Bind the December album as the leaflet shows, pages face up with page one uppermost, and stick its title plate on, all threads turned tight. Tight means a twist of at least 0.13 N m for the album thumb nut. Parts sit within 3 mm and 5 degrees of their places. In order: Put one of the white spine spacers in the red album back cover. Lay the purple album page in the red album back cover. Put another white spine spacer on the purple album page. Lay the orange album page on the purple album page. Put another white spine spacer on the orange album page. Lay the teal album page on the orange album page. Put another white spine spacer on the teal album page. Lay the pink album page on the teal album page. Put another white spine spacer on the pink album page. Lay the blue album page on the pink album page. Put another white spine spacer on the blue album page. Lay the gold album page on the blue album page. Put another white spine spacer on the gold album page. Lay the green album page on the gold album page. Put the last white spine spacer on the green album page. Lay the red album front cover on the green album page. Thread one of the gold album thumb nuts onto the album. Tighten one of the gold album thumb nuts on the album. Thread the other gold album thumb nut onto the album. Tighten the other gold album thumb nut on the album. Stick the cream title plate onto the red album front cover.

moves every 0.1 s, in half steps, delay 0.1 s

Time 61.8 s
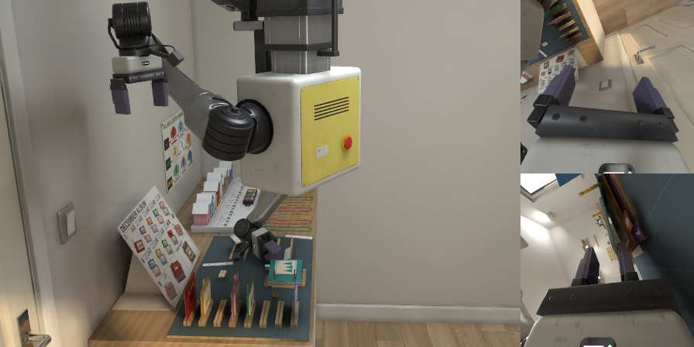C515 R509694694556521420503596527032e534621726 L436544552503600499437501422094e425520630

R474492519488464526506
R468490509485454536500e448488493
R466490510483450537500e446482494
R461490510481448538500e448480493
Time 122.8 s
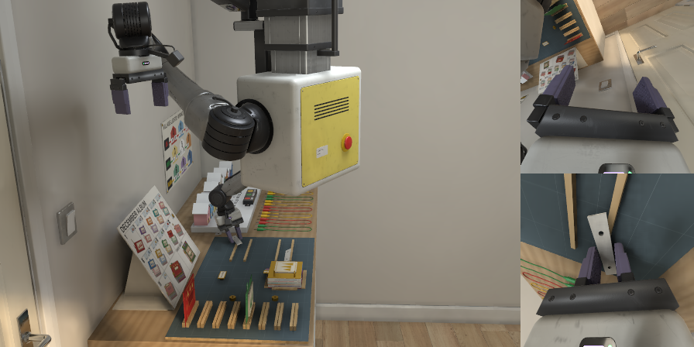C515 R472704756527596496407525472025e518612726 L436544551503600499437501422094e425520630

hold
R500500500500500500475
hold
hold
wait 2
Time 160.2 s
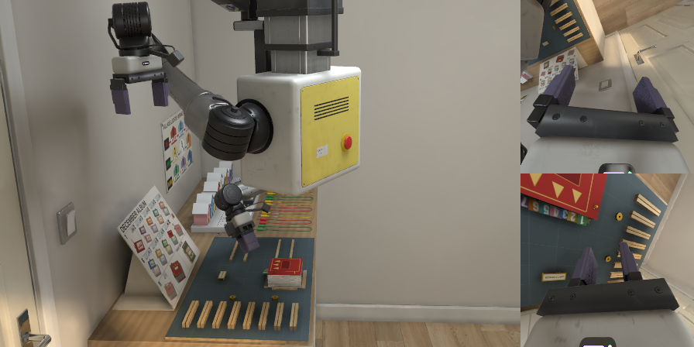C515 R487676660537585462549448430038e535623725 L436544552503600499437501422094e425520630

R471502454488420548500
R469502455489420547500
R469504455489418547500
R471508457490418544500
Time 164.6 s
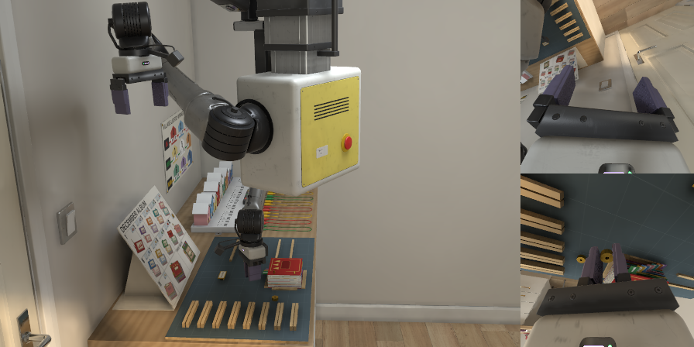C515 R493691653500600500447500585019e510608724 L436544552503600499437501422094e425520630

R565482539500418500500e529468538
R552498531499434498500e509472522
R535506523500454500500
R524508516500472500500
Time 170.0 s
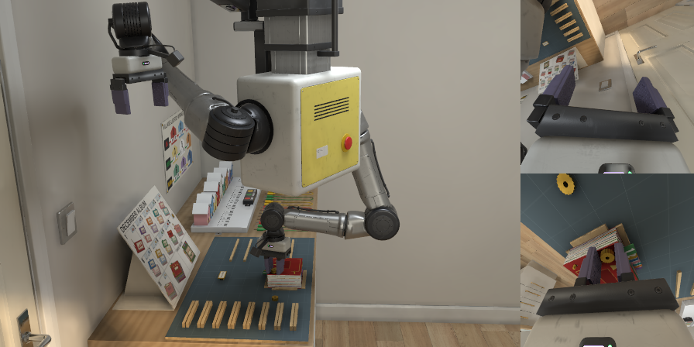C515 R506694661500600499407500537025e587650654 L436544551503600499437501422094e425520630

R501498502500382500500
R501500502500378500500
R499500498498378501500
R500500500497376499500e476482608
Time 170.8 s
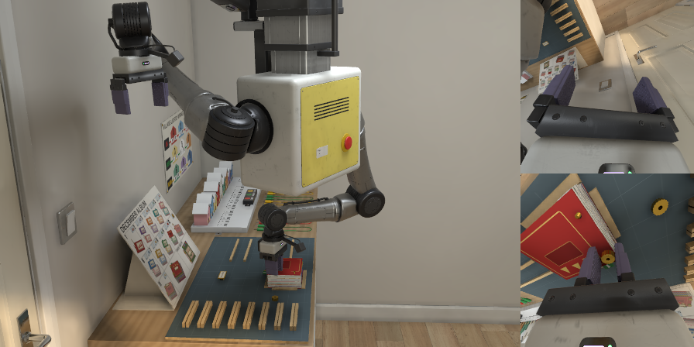C515 R506694661500600500475501403025e580643696 L436544551503600499437501422094e425520630

R498500501499378498500
R500500500499378498500
R500498500500378500500
R500498500500378500500e454468558
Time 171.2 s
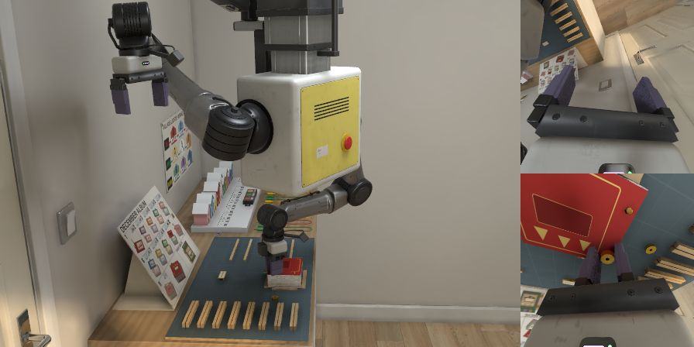C515 R506694661500600501559500419025e571638709 L436544552503600499437501422094e425520630

R500500500499378498500
R498500501499378498500
R500500500499378498500
R500500500498378501500
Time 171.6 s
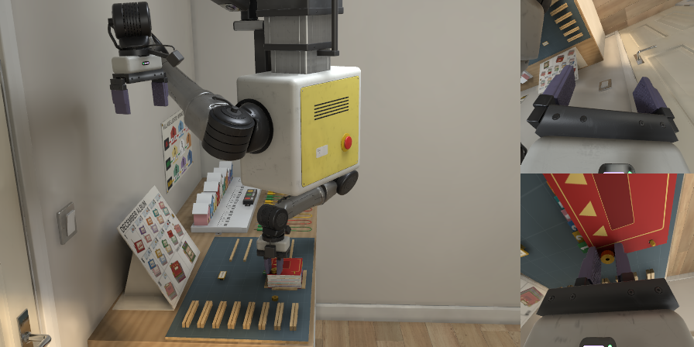C515 R506694661500600501600500493025e561631719 L436544552503600499437501422094e425520630

R500500500498378501500
R500500500500378500500
R499498498500378500500
R499500498500378500500
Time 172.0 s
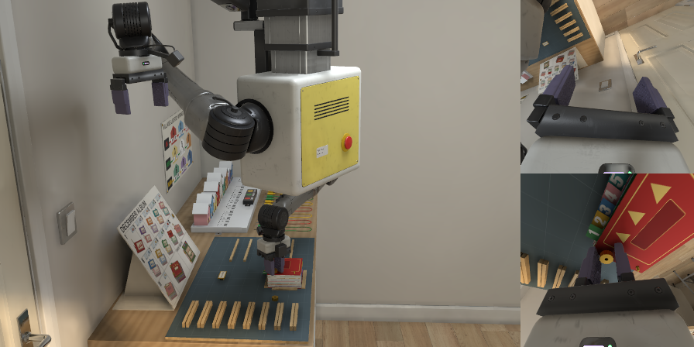C515 R506694661499600500569500572025e550624726 L436544552503600499437501422094e425520630

R500500500500378500500
R500500500499378498500
R500498500499378498500
R500500500500386500475
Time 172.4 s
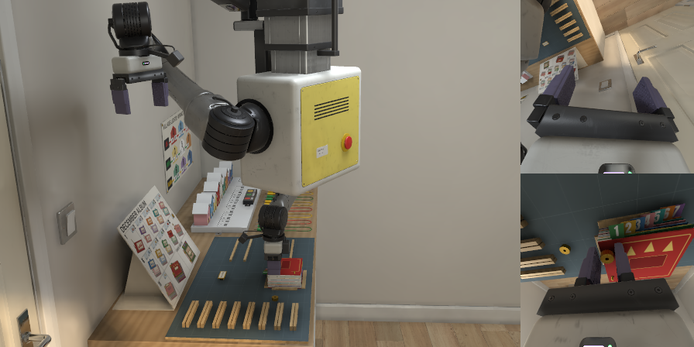C515 R506694661500600500489500599025e536616730 L436544552503600499437501422094e425520630

R500500500500426500500
hold
hold
R500500500500500500500
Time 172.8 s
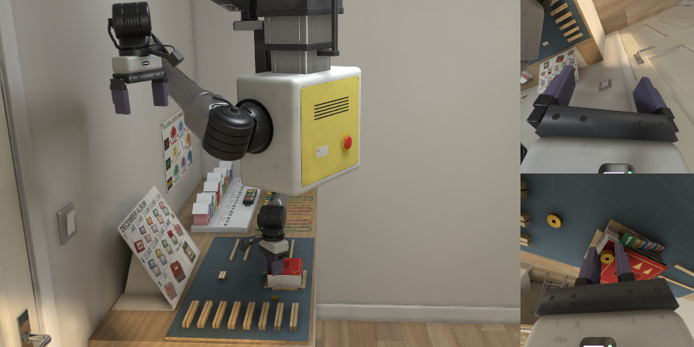C515 R506694661500600500448500585023e530613731 L436544552503600499437501422094e425520630

hold
R500500500500508500500
R500500500500550500500
R500500500500594500500
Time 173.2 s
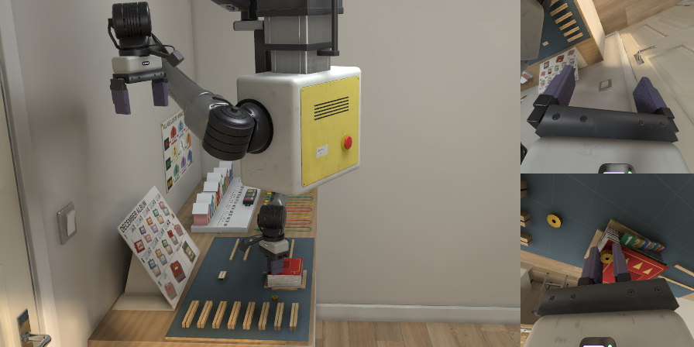C515 R506694661500600500452500588019e533614731 L436544552503600499437501422094e425520630

R500500500500618500500
R500500500500622500500
R500500500500622500500
R498500501500622500500
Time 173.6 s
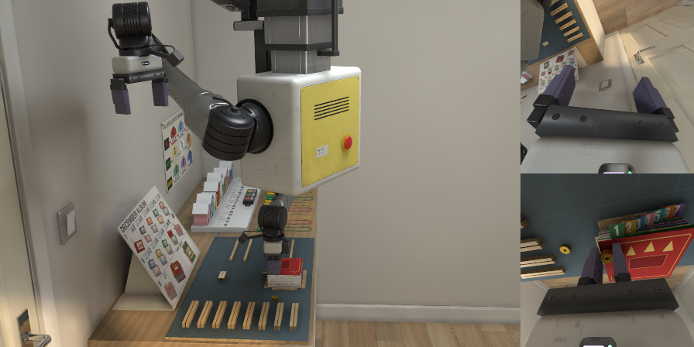C515 R506694661500600500532500595019e547622727 L436544551503600499437501422094e425520630

R498500501500622500500
R498500501500622500500
R501500502501622502500
R501500502502622499500
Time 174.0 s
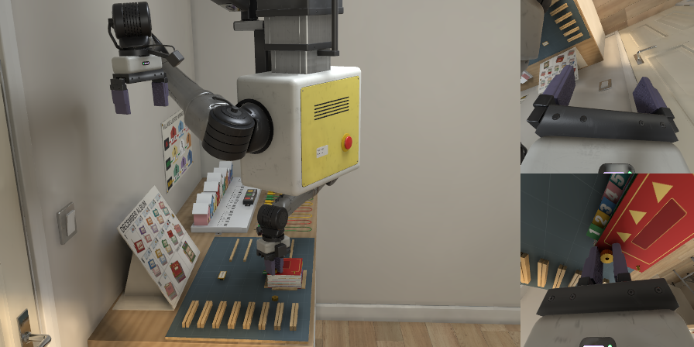C515 R506694661500600500593500536019e559630721 L436544551503600499437501422094e425520630

R501500502502622499500
R501500502500622500500
R501500502500622500500
R501500502500622500500
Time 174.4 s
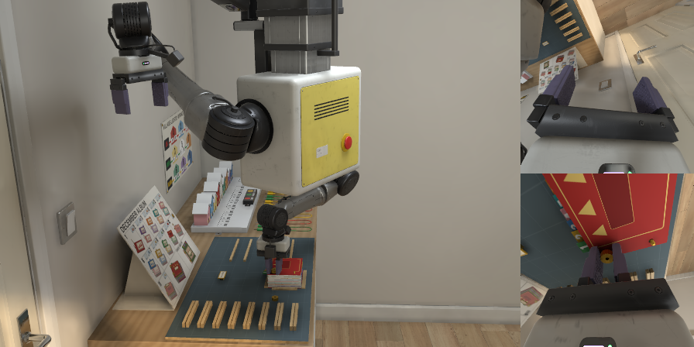C515 R506694661500600500588500452019e569636711 L436544551503600499437501422094e425520630

R501502502502622499500e539526449
R501502502502622499500
R501500502500624500500
R501500502500624500500
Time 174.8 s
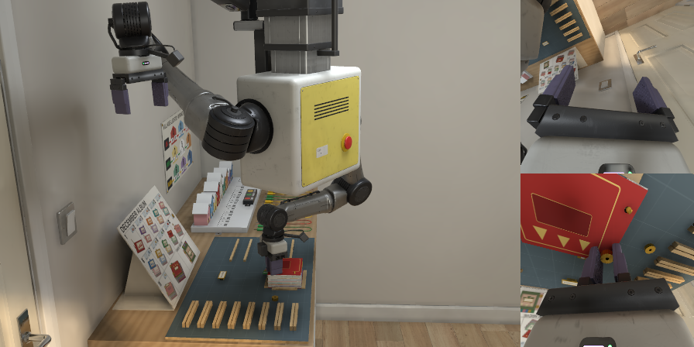C515 R506694661501600500519500402019e577641700 L436544551503600499437501422094e425520630

R500500500500622500500
R500500500502622499500
R500500500500622500500
R500500500501622502500e525520409
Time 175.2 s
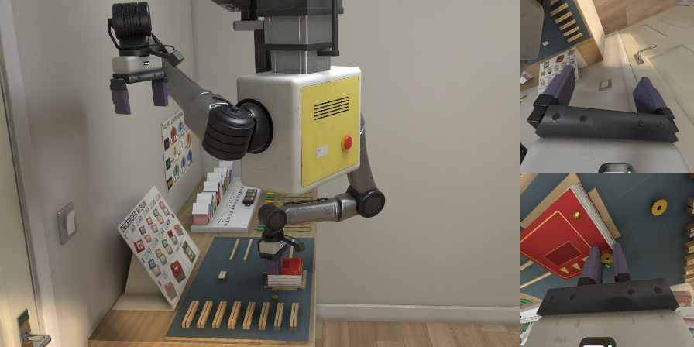C515 R506694661501600500437500423019e585646682 L436544551503600499437501422094e425520630

R500500500501622502500
R500500500500622500500
R500500500500622500500
R500500500500614500500e497504391
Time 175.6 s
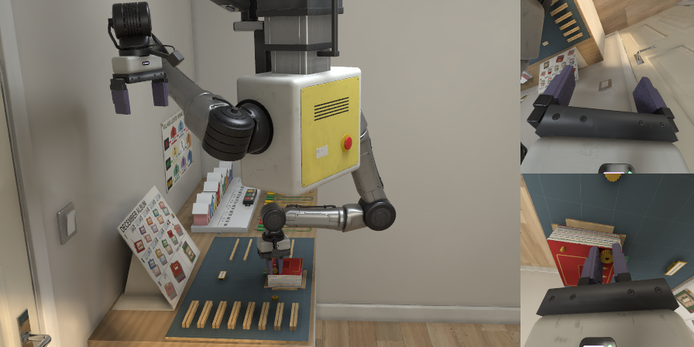C515 R506694661500600499400500499019e588649660 L436544551503600499437501422094e425520630

R500502500500574500500
R500500500500528500500
hold
hold
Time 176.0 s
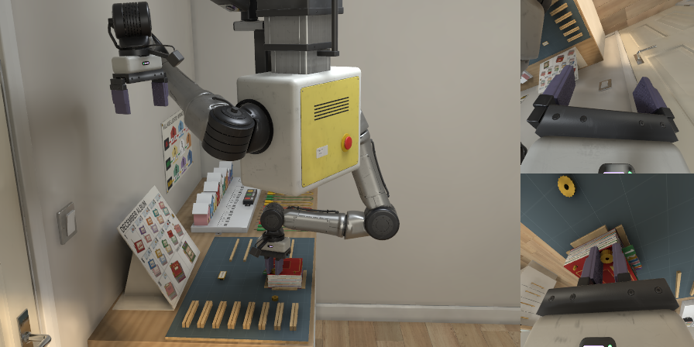C515 R506694661500600499409500542019e587650651 L436544552503600499437501422094e425520630

R500500500500500500510
R500500500500500500507
hold
hold
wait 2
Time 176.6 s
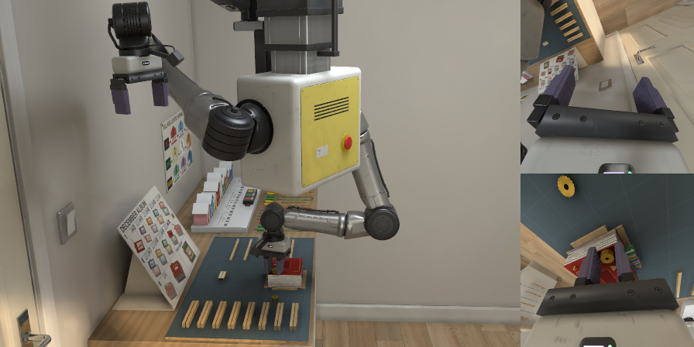C515 R506694661500600499409500542026e587650651 L436544552503600499437501422094e425520630

R498500501500474500500
R498500501500426500500
R498500501500390500500e501494610
R501500502500378500500
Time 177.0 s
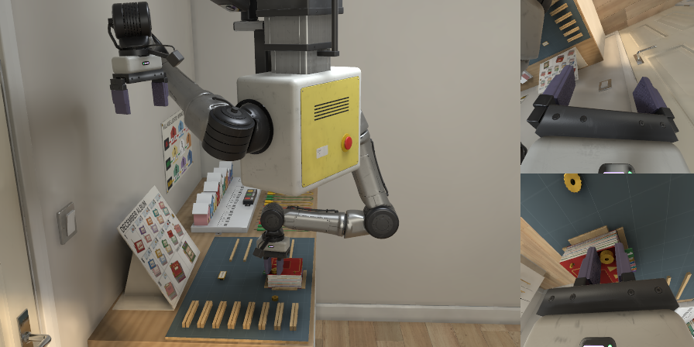C515 R506694661500600500400500510026e587649663 L436544551503600499437501422094e425520630

R502500499500378500500
R502500499500378500500
R500500500499376498500
R498500501499378498500e466478597
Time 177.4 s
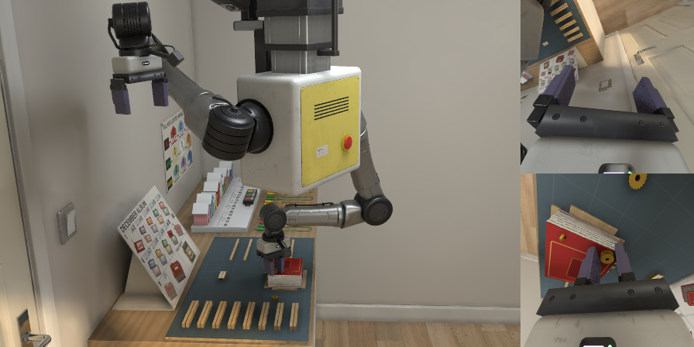C515 R506694661500600501429501430026e584646685 L436544551503600499437501422094e425520630

R498500501497378499500
R500500500497378499500
R502498499500378500500
R500498500500378500500
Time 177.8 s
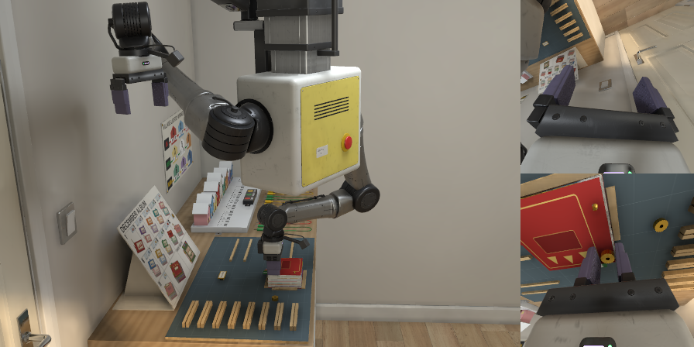C515 R506694661501600501508500400026e576641701 L436544552503600499437501422094e425520630

R500500500499378498500
R498500501499378498500
R500500500500378500500
R500500500498378501500
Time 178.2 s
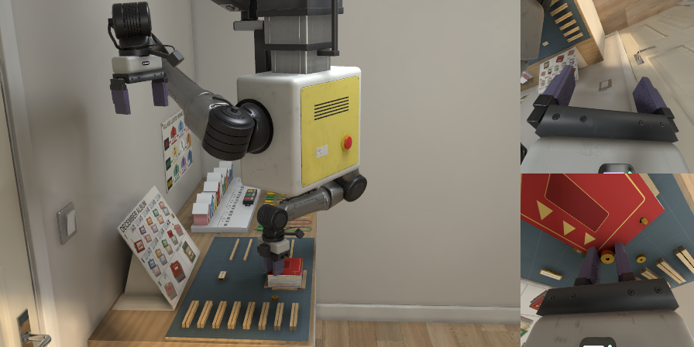C515 R506694661500600501582500442026e567635713 L436544552503600499437501422094e425520630

R500500500499378498500
R500500500499378498500
R499500498500378500500e443466541
R500500500500378500500
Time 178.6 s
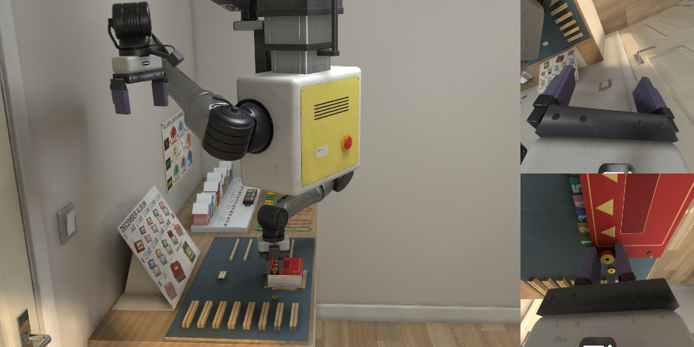C515 R506694661500600501597500525026e557629722 L436544552503600499437501422094e425520630

R498498501500378500500
R500498500499378498500
R499500498499378498500
R500500500499378498500
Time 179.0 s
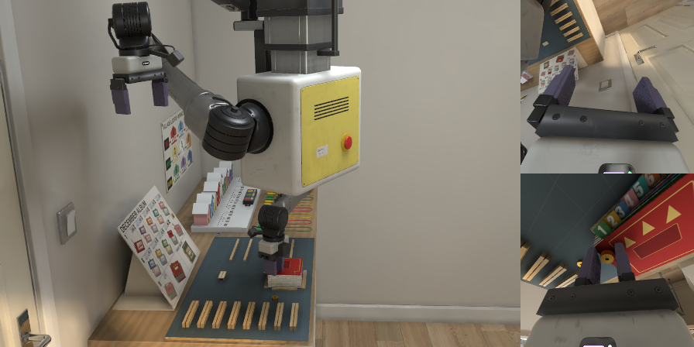C515 R506694661499600500542500591026e544621728 L436544552503600499437501422094e425520630

R500500500500378500500
R500498500500378500500
R500500500499404498474
R498500501499450498500
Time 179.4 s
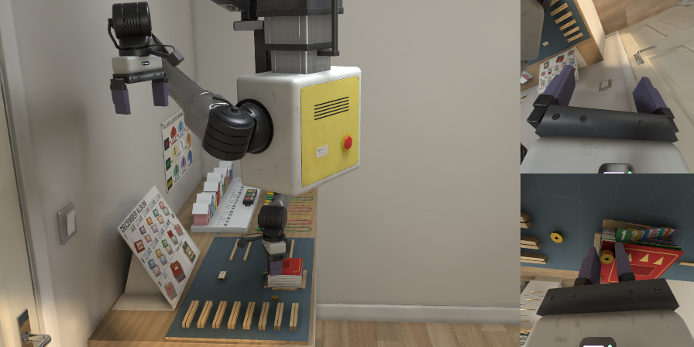C515 R506694661499600500459500591026e530613731 L436544552503600499437501422094e425520630

hold
hold
hold
hold
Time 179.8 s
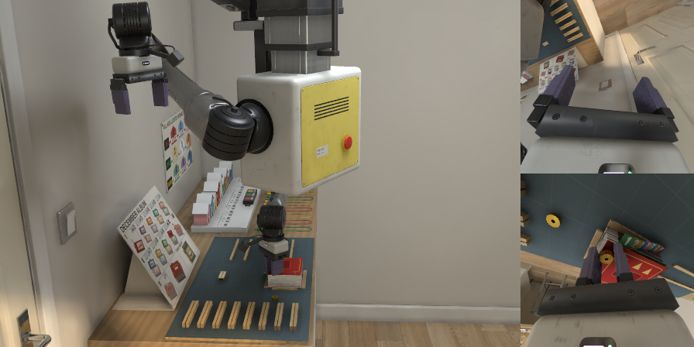C515 R506694661500600500448500585020e529612731 L436544551503600499437501422094e425520630

hold
hold
R500500500500526500500
R500500500500572500500
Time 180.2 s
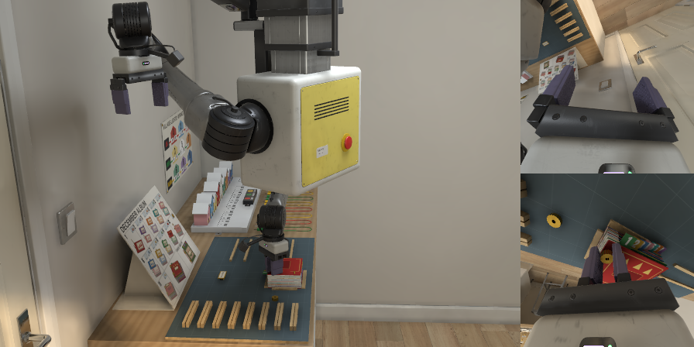C515 R506694661500600500453500588019e530613731 L436544551503600499437501422094e425520630

R500500500501608502500
R500500500501622502500
R500500500500622500500
R500500500500622500500
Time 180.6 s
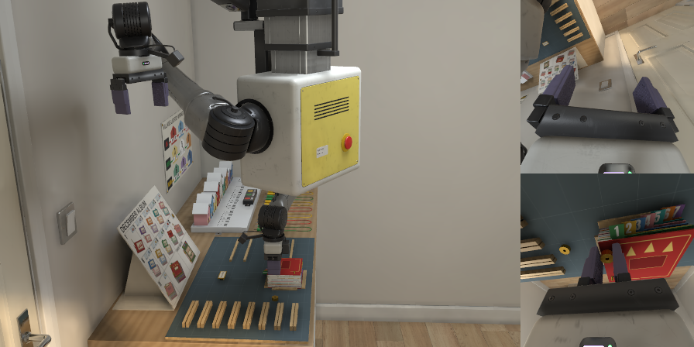C515 R506694661500600500532500595019e544621728 L436544551503600499437501422094e425520630

R500500500500622500500
R500500500500622500500
R501500502500622500500
R501500502501622502500
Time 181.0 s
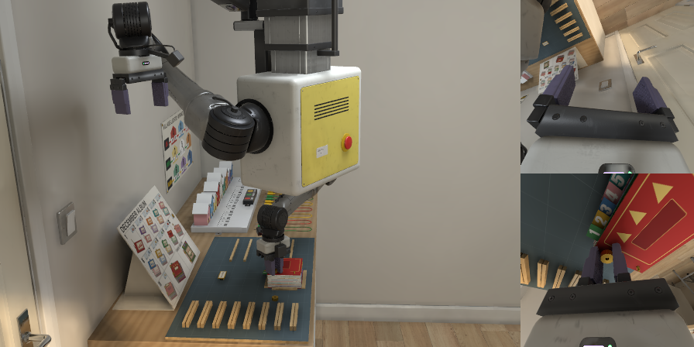C515 R506694661500600500593500536019e557629722 L436544551503600499437501422094e425520630

R501500502501622502500
R501500502500624500500
R500500500500622500500
R500500500502622499500
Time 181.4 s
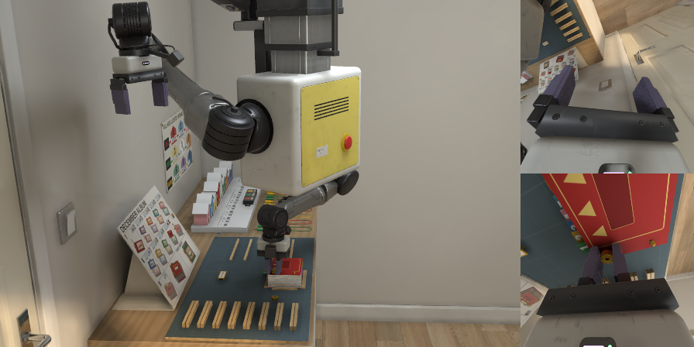C515 R506694661500600500588500452019e568635713 L436544551503600499437501422094e425520630

R500500500500622500500
R500500500500622500500
R500500500500622500500
R500500500500624500500
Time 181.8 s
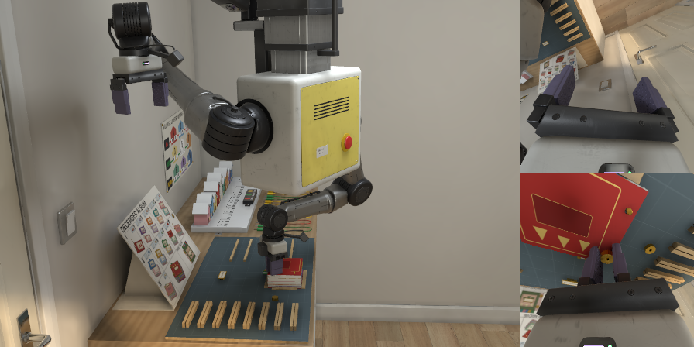C515 R506694661501600500519500402019e576641701 L436544551503600499437501422094e425520630

R500500500500622500500e536524433
R500500500500622500500
R500500500500622500500
R500500500501622502500
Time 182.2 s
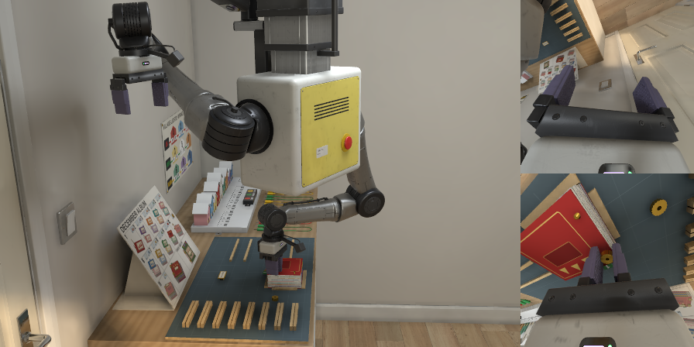C515 R506694661501600499437500423019e584646685 L436544551503600499437501422094e425520630

R500500500501622502500
R500500500500622500500e516514398
R500500500500622500500
R500500500500622500500
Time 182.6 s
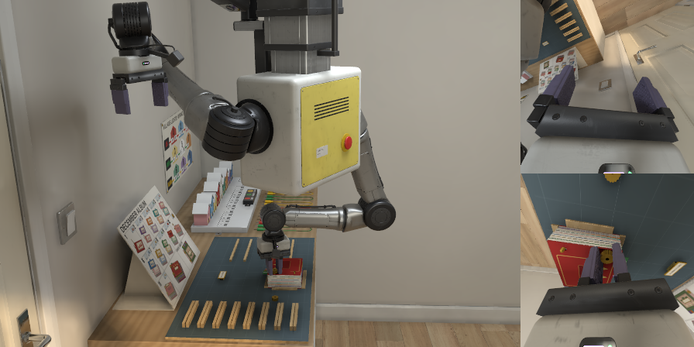C515 R506694661500600499400500499019e588649664 L436544551503600499437501422094e425520630

R501500502502596499500
R501500502500550500500
hold
hold
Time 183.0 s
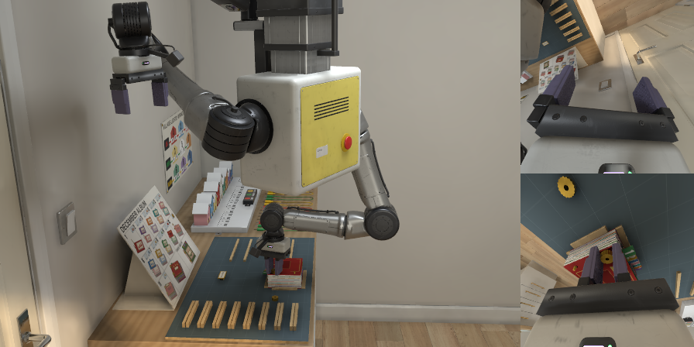C515 R506694661500600499409500542019e587649650 L436544551503600499437501422094e425520630

R501500502502498499510
R500500500502498499507
Re499502510
hold
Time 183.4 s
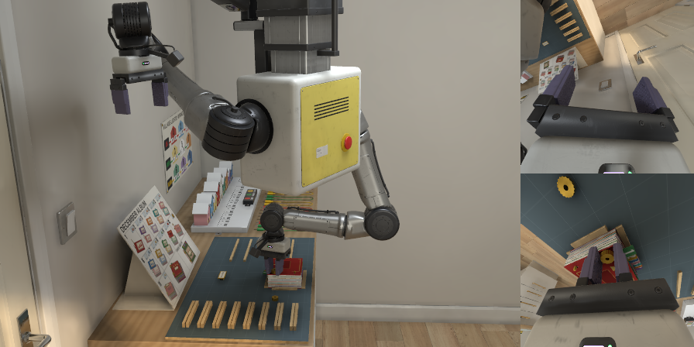C515 R506694661500600500409500542029e587649651 L436544552503600499437501422094e425520630

R498500501500490500500
R497500499498450501500
R498500501500406500500
R500500504500382500500e496492618
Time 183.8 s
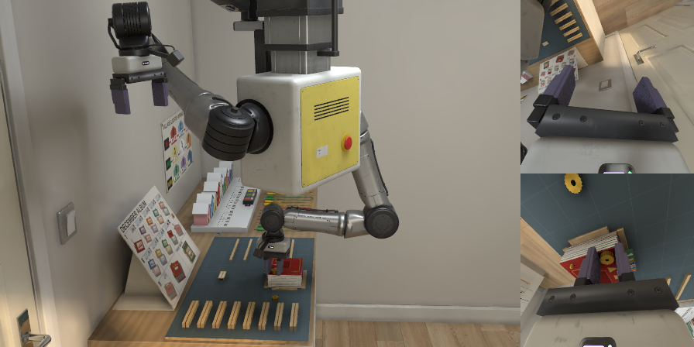C515 R506694661500600500401500510026e587649660 L436544551503600499437501422094e425520630

R501500502499376498500
R502500499499376498500
R501500497497378499500
R500500500497378499500
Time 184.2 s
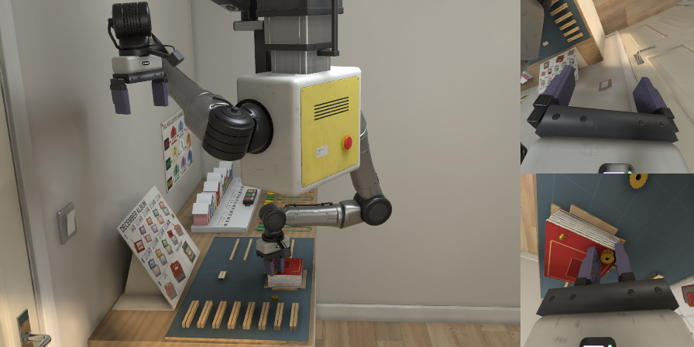C515 R506694661501600500429501430026e584647683 L436544551503600499437501422094e425520630

R498498501499378498500e464476593
R500498500500378500500
R500500500500378500500
R502500499499378498500
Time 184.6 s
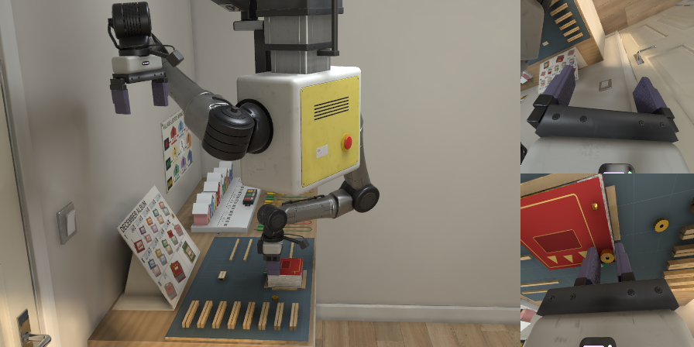C515 R506694661501600501508501400026e577641700 L436544552503600499437501422094e425520630

R498500501499378498500
R498498501497378499500
R500500500499378498500
R500500500499378498500
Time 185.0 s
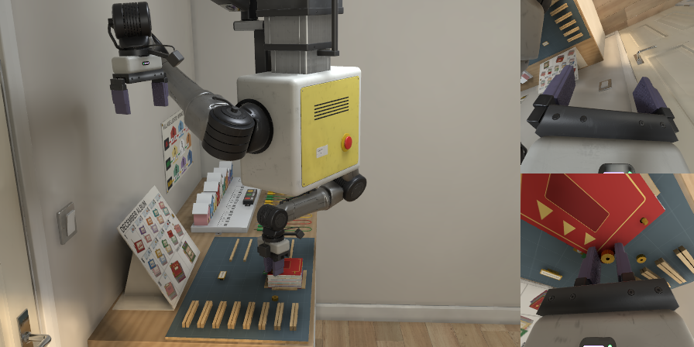C515 R506694661500600501582500442026e568636712 L436544552503600499437501422094e425520630

R500500500499378498500
R500500500500378500500
R500500500500378500500
R500500500499378498500
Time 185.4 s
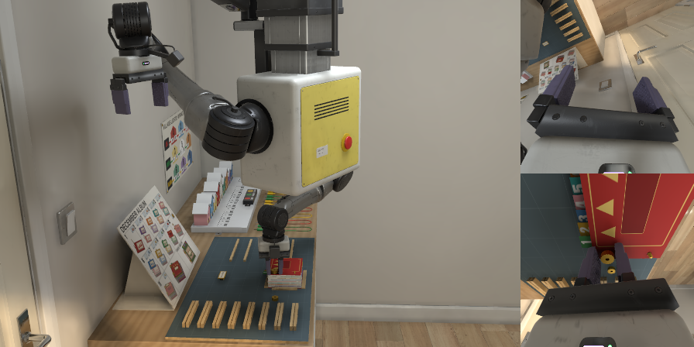C515 R506694661500600502597500526026e558630720 L436544552503600499437501422094e425520630

R498498501499378498500e439462538
R497498499499378498500
R499500498499378498500
R502500499499378498500
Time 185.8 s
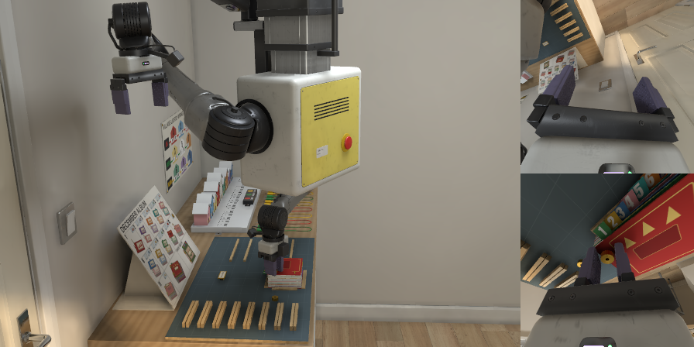C515 R506694661500600501542499591026e546622727 L436544552503600499437501422094e425520630

R500500500500378500500
R498498501498378501500
R500500500499386498474
R501500502499426498500
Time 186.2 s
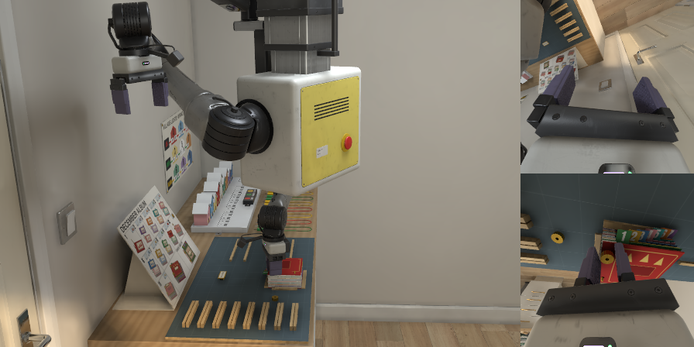C515 R506694661499600500459500591026e531614731 L436544552503600499437501422094e425520630

R500500500500470500500
hold
hold
hold
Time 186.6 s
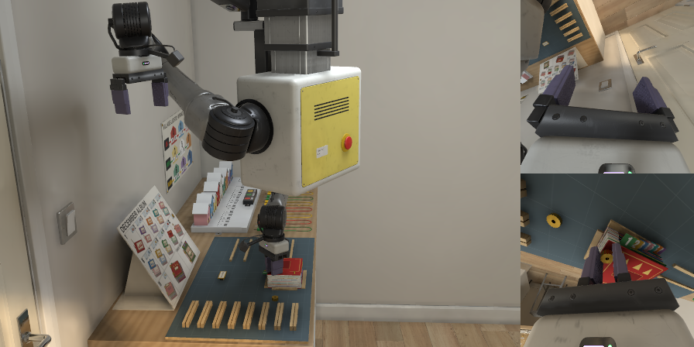C515 R506694661499600500447500585019e529612731 L436544551503600499437501422094e425520630

R500500500500510500500
R500500500500550500500
R500500500500594500500
R500500500500618500500
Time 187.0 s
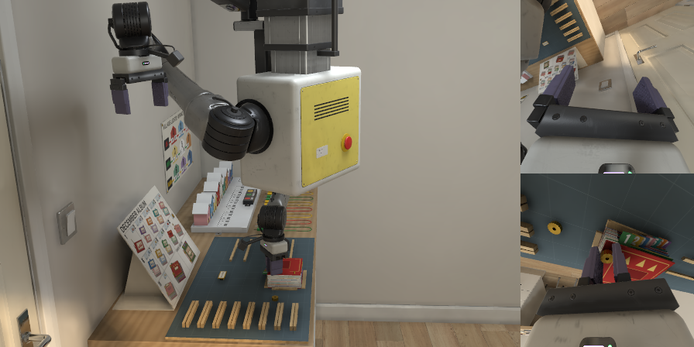C515 R506694661499600500478500598019e535616730 L436544552503600499437501422094e425520630

R500500500500622500500
R500500500500622500500
R500500500500622500500
R500500500500622500500
